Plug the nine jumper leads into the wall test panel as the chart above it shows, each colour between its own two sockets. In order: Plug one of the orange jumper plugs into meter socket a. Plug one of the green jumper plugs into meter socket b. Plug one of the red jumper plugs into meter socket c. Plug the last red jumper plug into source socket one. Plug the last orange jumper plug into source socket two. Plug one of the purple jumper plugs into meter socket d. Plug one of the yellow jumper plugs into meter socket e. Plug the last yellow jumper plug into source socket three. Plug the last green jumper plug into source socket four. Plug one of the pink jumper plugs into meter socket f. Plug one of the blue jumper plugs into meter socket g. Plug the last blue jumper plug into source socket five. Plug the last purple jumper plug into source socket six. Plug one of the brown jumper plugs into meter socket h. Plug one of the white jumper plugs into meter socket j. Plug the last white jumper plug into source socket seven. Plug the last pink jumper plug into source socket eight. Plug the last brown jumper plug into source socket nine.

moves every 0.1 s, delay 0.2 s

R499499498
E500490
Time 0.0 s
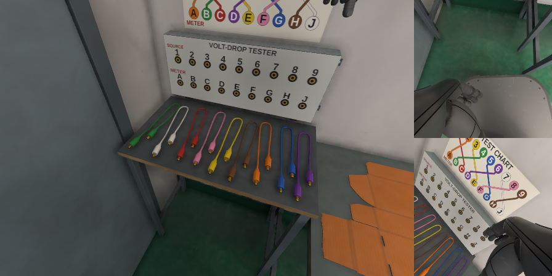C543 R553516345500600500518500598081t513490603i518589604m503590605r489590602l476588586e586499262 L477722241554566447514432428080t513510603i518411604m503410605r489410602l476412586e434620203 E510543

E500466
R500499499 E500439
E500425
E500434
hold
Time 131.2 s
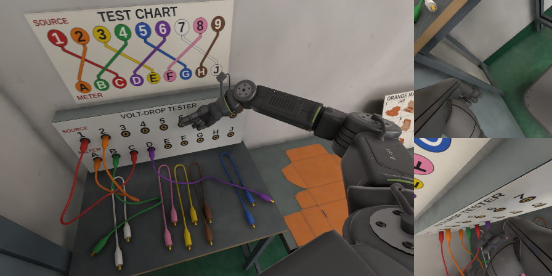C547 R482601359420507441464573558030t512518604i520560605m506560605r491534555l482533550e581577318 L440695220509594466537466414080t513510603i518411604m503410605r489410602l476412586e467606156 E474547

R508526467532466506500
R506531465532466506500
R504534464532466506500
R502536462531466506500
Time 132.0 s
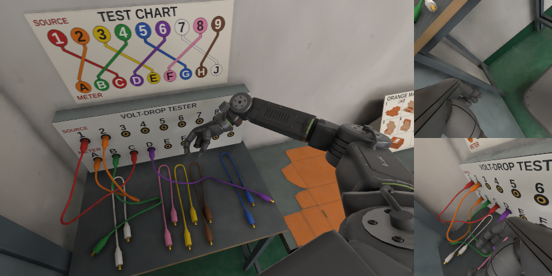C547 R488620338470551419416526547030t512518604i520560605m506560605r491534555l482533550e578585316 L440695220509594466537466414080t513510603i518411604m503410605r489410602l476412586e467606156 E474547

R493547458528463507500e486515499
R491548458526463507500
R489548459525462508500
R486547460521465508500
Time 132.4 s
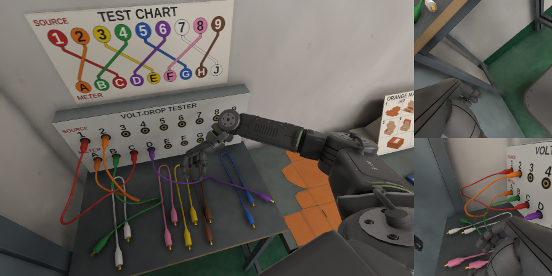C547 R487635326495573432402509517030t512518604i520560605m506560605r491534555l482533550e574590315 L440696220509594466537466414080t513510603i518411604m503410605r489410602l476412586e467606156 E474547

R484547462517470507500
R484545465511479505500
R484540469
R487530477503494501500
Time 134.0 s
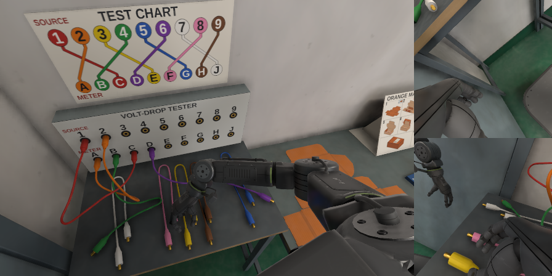C547 R481668304512589455403500475030t512518604i520560605m506560605r491534555l482533550e563604309 L440695220509594467537466414080t513510603i518411604m503410605r489410602l476412586e467606156 E474547

R502516491e499504496
R502510494
hold
hold
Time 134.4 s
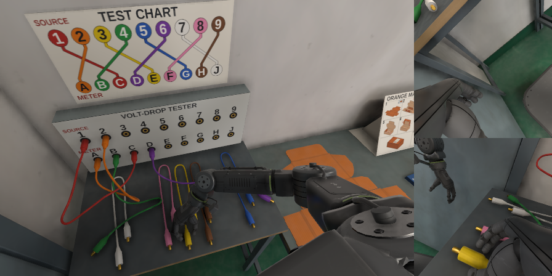C547 R482674300512589455403500476030t512518604i520560605m506560605r491534555l482533550e563606307 L440696220509594467537466414080t513510603i518411604m503410605r489410602l476412586e467606156 E474547

hold
R500500499t501502500i500498500m499498500
Rt501507500i500492500m499492500
Rt501511500i500489500m500489500
Rt500502500i499499500m500499500
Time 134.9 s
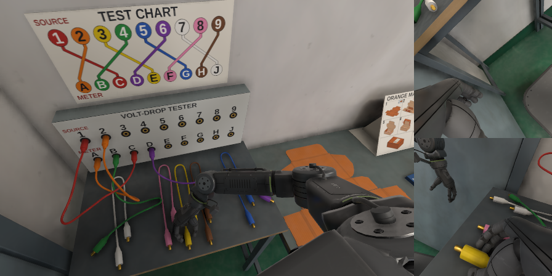C547 R482675300512589455403500476025t513520604i520558605m505558605r491534555l482533550e563606307 L440695220509594467537466414080t513510603i518411604m503410605r489410602l476412586e467606156 E474547

Rt500506498i499498499m500498499r500500499l500500499
Rt501512496i499496498m499497498r500500497l501500498
Rt501513496i499494498m499494498
Ri499493498m500493498l501500498
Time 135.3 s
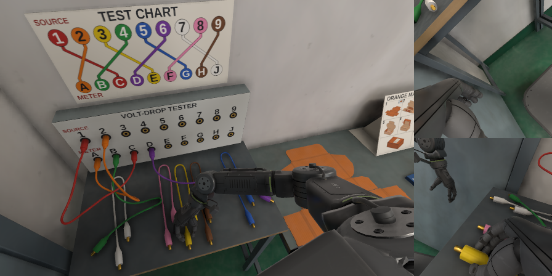C547 R482675300512589455403500476016t513525604i520554605m505555605r492534554l482533549e563606307 L440695220509594467537466414080t513510603i518411604m503410605r489410602l476412586e467606156 E474547

Rm500493498r500500498l500500498
Rr500500498
R500499500t501510498i499495499m500495498r500500498l500500498
R500498500t500508498i499496499m500496498r500500498
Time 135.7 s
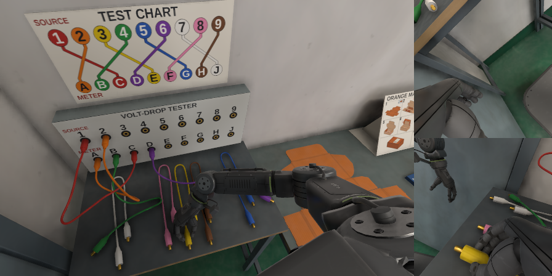C547 R482675300512589455403500476015t513526604i520553605m505554605r492534551l482533547e563606307 L440695220509594467537466414080t513510603i518411604m503410605r489410602l476412586e467606156 E474547

R500496500r500500498l500501498
R500491499m499496499r500501498
R500486499t501508498r500501498l500501498
R500479499
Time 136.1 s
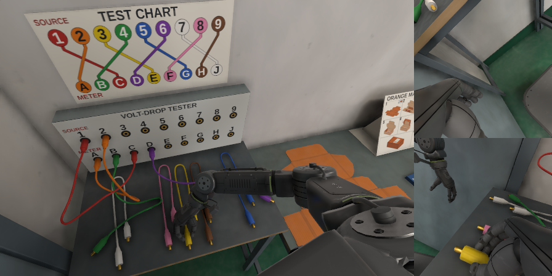C547 R482674300512589455403500476016t512525604i519553605m505554605r492534549l482534544e563606307 L440695220509594467537466414080t513510603i518411604m503410605r489410602l476412586e467606156 E474547

R500476499
R500480499
Rt501510497i500495499m500495498r500501499l500501499
hold
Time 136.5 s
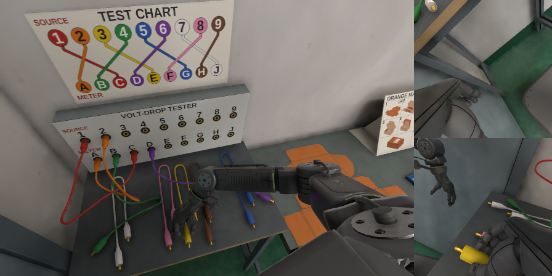C547 R482668300512589456403500476016t513525604i519553605m505554605r492534548l482534543e565604309 L440695220509594467537466414080t513510603i518411604m503410605r489410602l476412586e467606156 E474547

R500497499
hold
Rt500509498i499496499r500501500
R500499499499501500500t501511497i499495499m500494498
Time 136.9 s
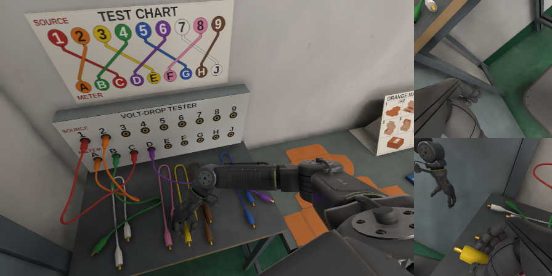C547 R482666300512589455403500476015t513525604i520553605m505554605r492535547l482535542e566603309 L440695220509594467537466414080t513510603i518411604m503410605r489410602l476412586e467606156 E474547

R501497501497506499500t501516495i499492498m500492497l500500501
R502495504494511498500t502517494
R503492507490519496500t502518494i499491497m500491496
R504490510486525495500
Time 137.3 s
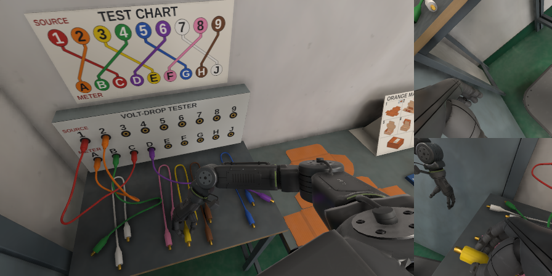C547 R482666300510587452402501480015t512526604i520552605m505553605r492536547l481535543e567603309 L440695220509594467537466414080t513510603i518411604m503410605r489410602l476412586e467606156 E474547

R505488512482530494500
R505487512479532494500
R506487513478533493500e520493495
R506487513477533493500e520493495
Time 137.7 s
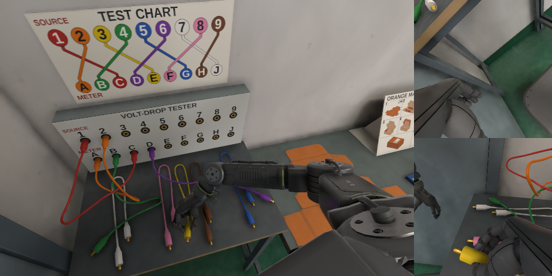C547 R483662303499578437400506508014t512526604i520552605m506553605r492536547l481535543e572602307 L440695220509594467537466414080t513510603i518411604m503410605r489410602l476412586e467606156 E474547

R506487513476533493500e519492495
R506488513475532494500e519493494
R505488512474532494500
R505489512474532494500
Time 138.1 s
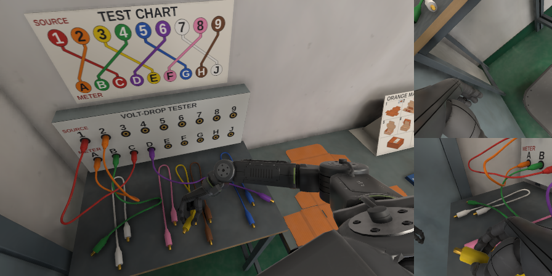C547 R484658307480561423410519538014t512526604i520552605m506553605r492536547l481535543e578600306 L440695220509594467537466414080t513510603i518411604m503410605r489410602l476412586e467606156 E474547

R505489512473531494500
R505489512473531495500
R505488513472530495500
R505489513472530495500
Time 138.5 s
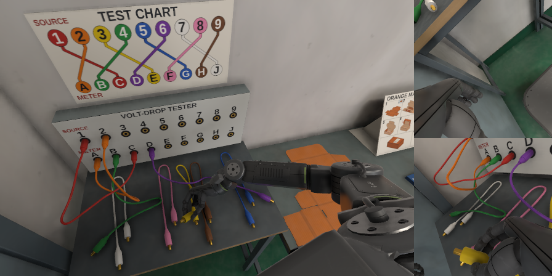C547 R485653311456540419428538558014t512526604i520552605m506553605r492536547l481535543e583598304 L440695220509594467537466414080t513510603i518411604m503410605r489410602l476412586e467606156 E474547

R504489513472530495500
R504489513472530495500t504518494i498493498m499490496
R503489513471530495500
R503489513471530495500
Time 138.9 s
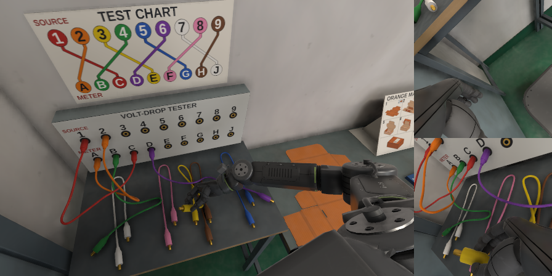C547 R486650315433520428450560563014t511526604i520552605m506553605r492536547l481535543e587595302 L440695220509594466537466414080t513510603i518411604m503410605r489410602l476412586e467606156 E474547

R501490515471530495500
R499491517472530496500e505482509
R496492520472530496500
R493493523472530497500
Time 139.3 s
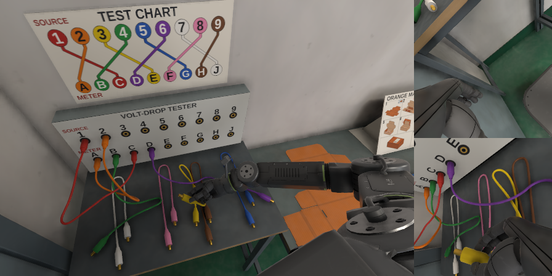C547 R485646321414505449473580553014t512526604i520552605m505554605r492536547l481535543e590591303 L440695220509594467537466414080t513510603i518411604m503410605r489410602l476412586e467606156 E474547

R488495527472531497500
R483496529472531498500
R479499534473532499500t504519494i499491497m499489496
R477501539474532500500t504521492i499489496m499488495
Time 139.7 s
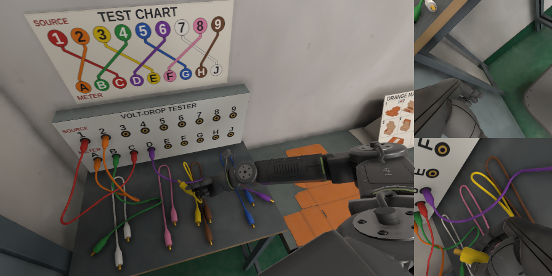C547 R482644329402497479490594533014t512526604i520553605m505553605r492536547l481535543e587585310 L440696220509594467537466414080t513510603i518411604m503410605r489410602l476412586e467606156 E474547

R475504543475533501500t504523490i499488495m500487494
R475507545475532501500t504525489
R475509544478530502500i498488496m500487494
R476510543481526502500
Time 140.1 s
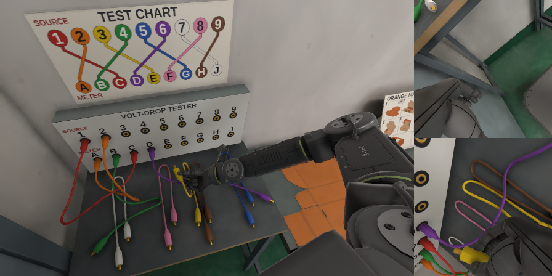C547 R474645343401494514495600508013t513527604i521552605m506553605r492536547l481535543e574577322 L440696220509594466537466414080t513510603i518411604m503410605r489410602l476412586e467606156 E474547

R479511540488518502500
R482511536
R488509524
R494505513
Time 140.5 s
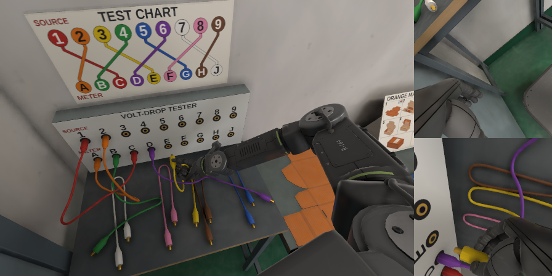C547 R467648357407496536493600493013t513527604i521552605m505553605r492536547l481535543e563578325 L440696220509594467537466414080t513510603i518411604m503410605r489410602l476412586e468606156 E474547

hold
Rt503521492i497489496m499488495l500500499
Rt502517494i498492497m499490496
hold
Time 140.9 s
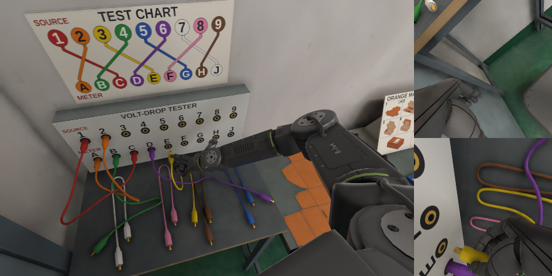C547 R466650360407496538493599493013t513527604i521552605m505553605r492536547l481535543e561581324 L440696220509594467537466414080t513510603i518411604m503410605r489410602l476412586e467606156 E474547

Ri499491497m500491496
hold
R498499500501499501500
R497500503503497501500
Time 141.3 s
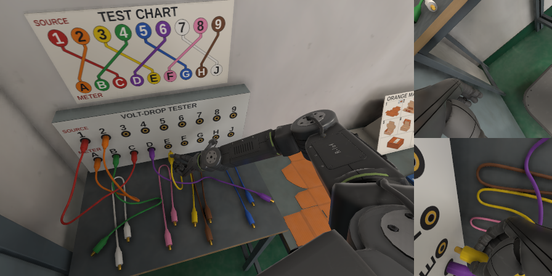C547 R466650360407496538493600493014t514526604i520552605m504553605r492536547l481535542e561581325 L440696220509594466537466414080t513510603i518411604m503410605r489410602l476412586e467606156 E474547

R497500505506495502500
R498501506507494502500
R499501504506495501500
R501501503t501520492i498490496m500490495
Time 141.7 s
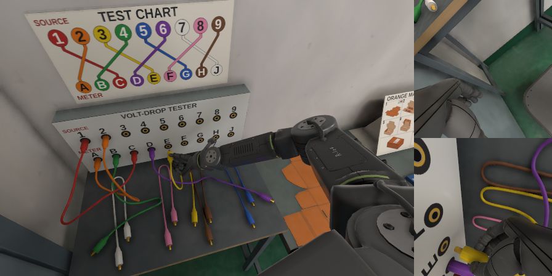C547 R465650361406493534492600497014t514526604i521552605m504553605r492536547l481535542e562585322 L440696220509594466537466414080t513510603i518411604m503410605r489410602l476412586e467606156 E474547

Rt501517494i498491497m500491496
hold
R500499499
hold
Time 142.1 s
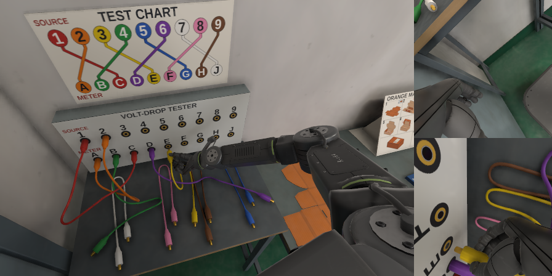C547 R465650362405492531491600500014t513526604i520552605m505553605r492536547l481535542e563588321 L440696220509594466537466414080t513510603i518411604m503410605r489410602l476412586e467606156 E474547

hold
R499499502
R498499506501499501500
R498499508
R498499508
R498499507
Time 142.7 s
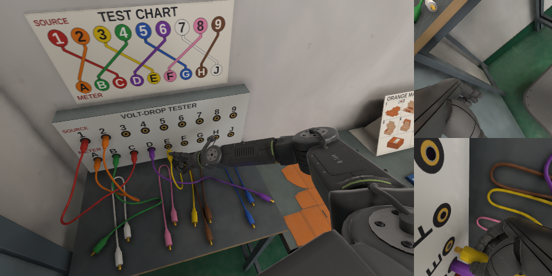C547 R464650364405491530491600500014t513526604i520552605m505553605r492536547l481535542e562590320 L440696220509594466537466414080t513510603i518411604m503410605r489410602l476412586e467606156 E474547

R498499506t500517494i499492497
R498500506
R499499506
R499499504
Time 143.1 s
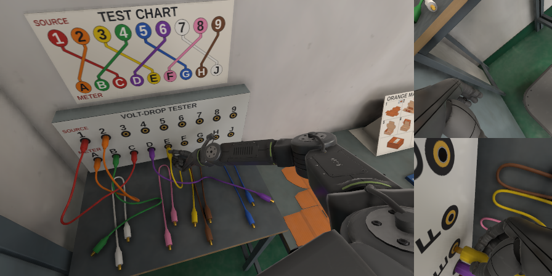C547 R464650366405491530491600500014t513526604i520552605m505553605r492536547l481535542e561592319 L440696220509594466537466414080t513510603i518411604m503410605r489410602l476412586e467606156 E474547

Rt501519493i499491498m500490496
hold
Rt501521492i498490497m500489495
Rt502523490i498489495m500488494
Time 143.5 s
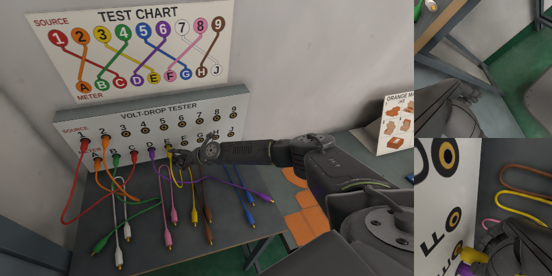C547 R463650367405491530491600500014t512526604i521552605m505553605r492536547l481535542e561592319 L440696220509594467537466414080t513510603i518411604m503410605r489410602l476412586e467606157 E474547

Rt502525489i498488495m500487494
R499499502t503529487i498486495m499485493
R498498505t504535481i497483493m499482490
R497498508t505536480i497482493m499481490
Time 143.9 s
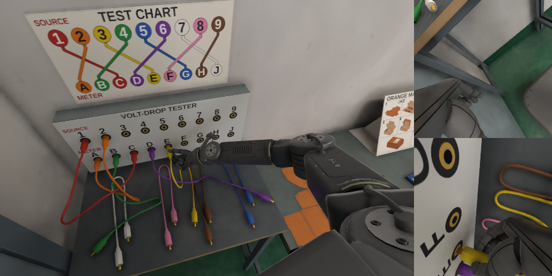C547 R463650367405491530491600500013t512527604i520552605m505553605r492536547l481535542e561592319 L440696220509594467537466414080t513510603i518411604m503410605r489410602l476412586e467606156 E474547

R496498511t506537479i496481492m501480489
R495498513
R495498514
R495498514
